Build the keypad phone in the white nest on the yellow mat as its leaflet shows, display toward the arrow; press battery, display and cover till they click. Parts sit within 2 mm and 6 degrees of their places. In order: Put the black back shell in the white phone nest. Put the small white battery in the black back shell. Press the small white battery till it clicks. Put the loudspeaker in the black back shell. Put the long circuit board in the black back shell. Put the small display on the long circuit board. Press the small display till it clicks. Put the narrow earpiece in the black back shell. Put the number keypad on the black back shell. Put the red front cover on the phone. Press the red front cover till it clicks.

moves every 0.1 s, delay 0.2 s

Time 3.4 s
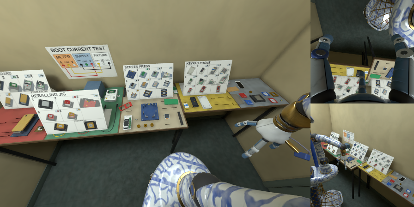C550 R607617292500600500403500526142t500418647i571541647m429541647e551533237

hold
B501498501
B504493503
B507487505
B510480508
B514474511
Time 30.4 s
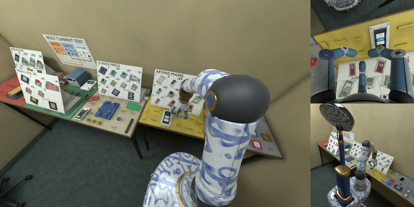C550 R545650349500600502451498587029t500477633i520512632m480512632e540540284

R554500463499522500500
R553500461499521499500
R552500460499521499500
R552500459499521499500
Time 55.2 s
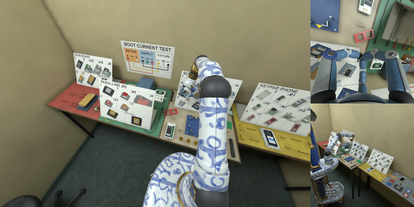C550 R550638382473595486417484553010t500484633i509505630m489508633e546562315

B497440501
B497441501
B496443501
B496446501
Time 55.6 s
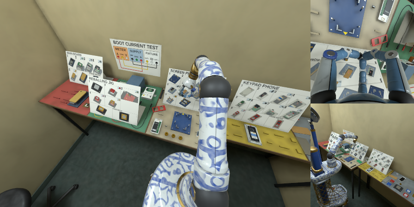C550 R550638382473595486417484553010t500484633i509505630m489508633e547562315

B497449502
B497449502
B497453501
B498456501
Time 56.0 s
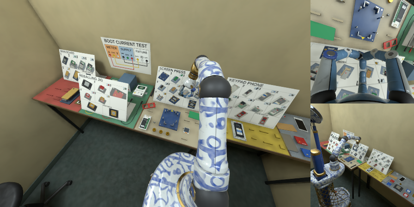C550 R550638382473595486417484553010t500484633i509505630m489508633e547562315

B498458501
B498461501
B498464501
B498469500
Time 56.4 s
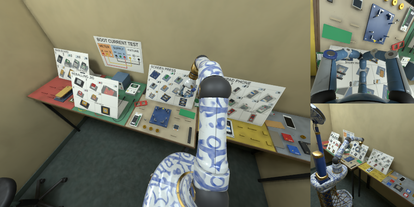C550 R550638382473595486417484553010t500484633i509505630m489508633e547562314

B498471500
B498475501
B499479501
B499482500
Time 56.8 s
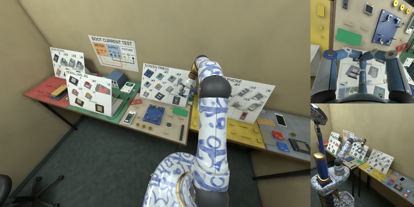C550 R550638382473595486417484553010t500484633i509505630m489508633e548562314

B499485500
B499490500
B500494500
hold
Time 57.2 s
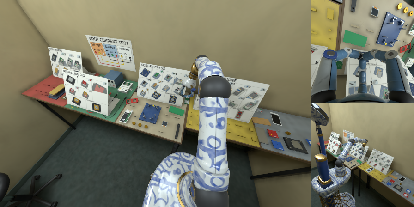C550 R550638382473595486417484553010t500484633i509505630m489508633e549562314

hold
hold
R507505498500503499500
R515511495500506497500
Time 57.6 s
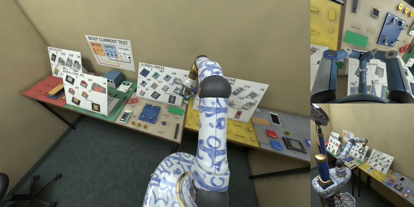C550 R550638382473595486417484553010t500484633i509505630m489508633e550562314

R526518492500510495500
R535523490499514494500
R543527487500517493500
R547530486500519492500
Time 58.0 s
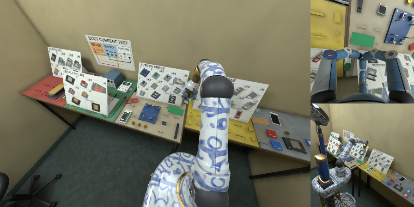C550 R561645379477597489424489564010t500484633i509505630m489508633e552561313

R549528485501519492500
R551528485501520492500
R551525484501521492500e509503502
R550523485502521493500e509505503
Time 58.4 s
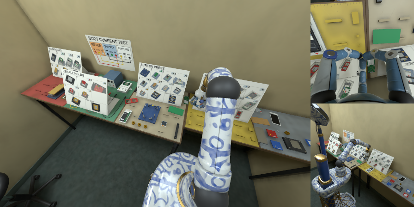C550 R579657374484598494442495581010t500484633i509505630m489508633e555561312

R548522485503520493500
R545521486503518494500
R535519489502515495500
R525517492502511496500
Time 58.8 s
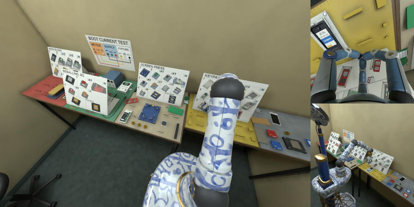C550 R601667368492600501469497595010t500484633i509505630m489508633e560563313

R515514496501506498500
R507510498
R502505500500501499500
hold
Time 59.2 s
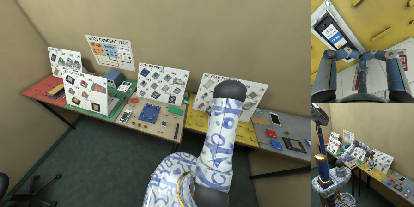C550 R611674365496600503482496598010t500484633i509505630m489508633e565566315

R499500500
hold
hold
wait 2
R507504491499507500500
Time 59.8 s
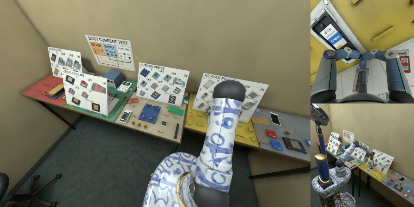C550 R611675365497600503483496598010t500484633i509505630m489508633e565567315

R514508482499513501500
R514509483499512501500
R509507489499508500500
R504506495499504500500
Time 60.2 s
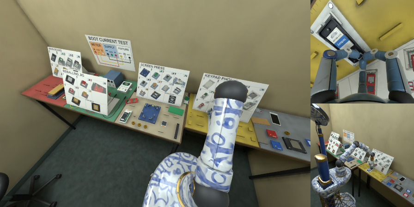C550 R614677360497600503495497600010t500484633i509505630m489508633e566567315

R501504498
R500502499
R500501500
R499500500
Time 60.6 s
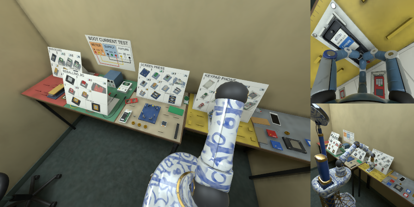C550 R616679358497600502500498600010t500484633i509505630m489508633e568568315

R498500501
hold
hold
hold
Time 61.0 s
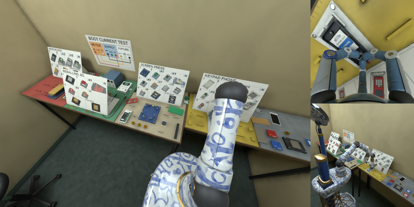C550 R615680358497600502500498600010t500484633i509505630m489508633e568568315

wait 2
Rt500502499m501498499
Rt500501500m501500500
Rt500499500i501501500m499501500
Rt500498500i502501500m498501500
Rt500497500i503502500m497501500
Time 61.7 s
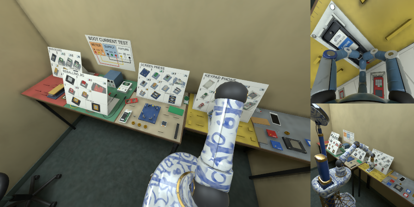C550 R615680358497600502500498600010t500484633i509505630m489508633e568568315

Rt500497500i503502500m496502500
hold
Rt500498500m498501500
hold
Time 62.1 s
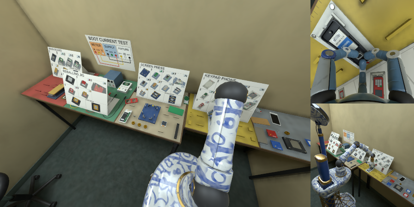C550 R615680358497600502500498600017t500481633i512507630m486510633e568568315

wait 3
R500498499
R500496500
R500494500t500501500i502501501
R500493500
R500494500t500502500i503501502m499499500
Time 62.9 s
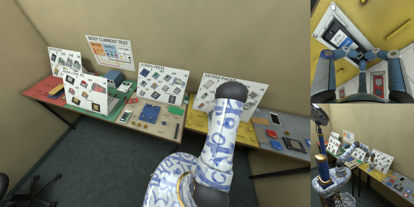C550 R615679358497600502500498600019t500480633i512507630m485510633e567568315

hold
hold
hold
R498490498t500495500i506503501m495503500
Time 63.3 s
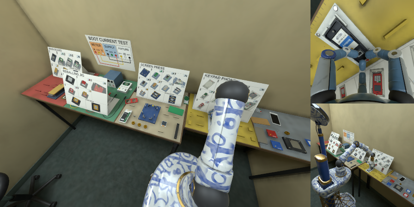C550 R615677358497600502500498600019t500482633i515508632m484509633e567567314

R493481496499498500500t500489500i510506500m490506500
R479475489498492501500t500485502i514509503m486508503e483480488
R465474484497487502500t500485507i516510510m484509510e476475483
R452478485496481502500t500483513i514508512m487508512
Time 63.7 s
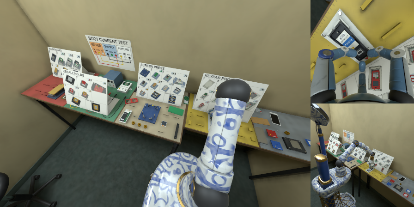C550 R613672357497600501497499600033t500475633i521512633m479512633e565564313

R443487492494475503500t500483511i515508510m485509510
R440494507494472505500i511506506
R445498524494472506500
R453501540494473506500i503502501
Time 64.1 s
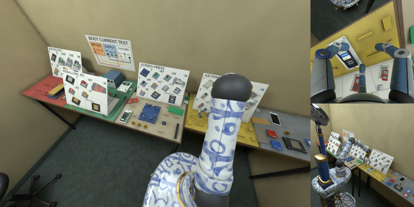C550 R592664352494600494467504594074t500454645i539522645m461523645e555554306

R462503549495476506500t500498500
R471505553497479506500
R478507553498483505500
R484510545499487504500
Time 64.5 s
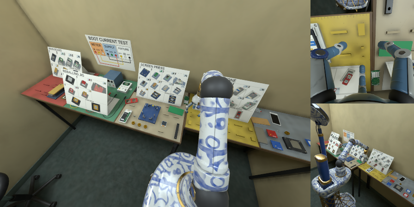C550 R572664372490598482431506572084t500450647i544525647m457525646e551566317

R490512534500491503500
R495512521500495502500
R498511511501498502500
R500506505501499501500
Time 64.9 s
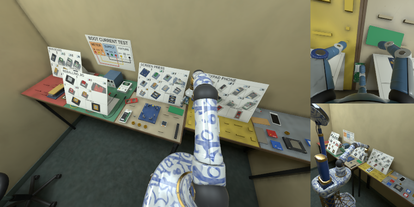C550 R567669387489597478421505561084t500450647i544525647m457525646e553583327

hold
hold
hold
hold
hold
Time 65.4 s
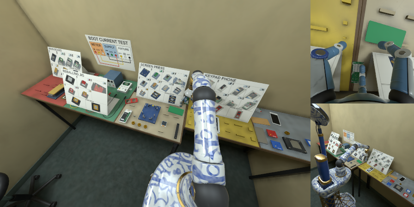C550 R567670389489597478420504560084t500450647i544525647m457525646e553585327

hold
R503505502
R506510504500501500500
R505512504
R503510502
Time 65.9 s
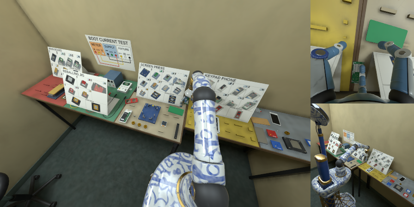C550 R568672389489597478421504561084t500450647i544525647m457525646e554586328

R501507501
R501505501
R500503500
hold
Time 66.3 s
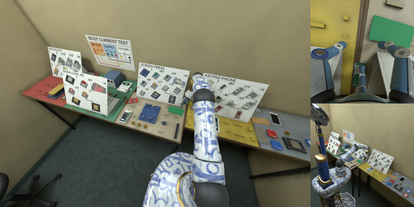C550 R569675390488597478421504561084t500450647i544525647m457525646e555590329

Rm499500501
hold
hold
R500501500
R500502500m499501500
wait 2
Rm498501501
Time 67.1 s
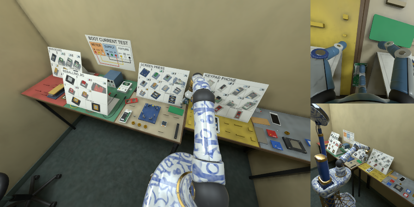C550 R569676390488597479421504561084t500449647i544525647m457525646e555590329

Rm497501501
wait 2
R501502495m497502500e495498500
R501502490m496502500e494491497
R501502484
R502502480
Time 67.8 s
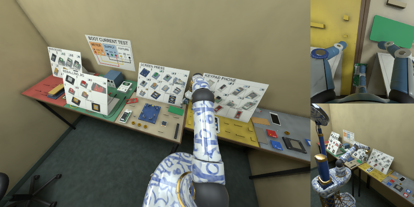C550 R569676389489597480421503561086t500449647i544525647m455527646e554589329

R501502477m503496501
R500502475m504495501
R499502473m510489502
R498502473m514486502
